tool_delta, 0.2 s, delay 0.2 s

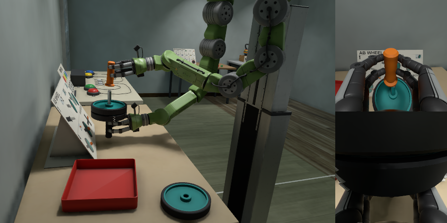R -239 453 1129, -95 12 -28, -28 0 96, 23, tips 19 -19 146, 18 19 146, -18 20 146, -18 -20 146. L -228 196 1121, -95 19 -23, -23 1 97, 22, tips 19 18 146, 18 -20 146, -18 -19 145, -18 18 145. Base. Camera 536, 2 31 95, 100 -7 0

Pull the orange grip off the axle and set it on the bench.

R501500500500500500485t500531483i500455469m500456472r500543474 L470428472518497495485t500469483i500543474m500542474r500461477 B500500500
